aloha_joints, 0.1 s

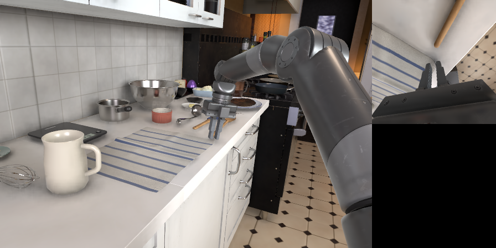R joints 20 52 19 56 -7 75 -5, 782 -111 938, 1 14 -99, -1 -99 -14, 13. Camera -28 284 1257, 90 -32 -30, -32 -95 4
[0.344, 0.905, 0.329, 0.975, -0.122, 1.304, -0.086, 0.12]

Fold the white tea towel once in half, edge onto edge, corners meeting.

[0.327, 0.898, 0.314, 0.972, -0.140, 1.313, -0.073, 0.31]
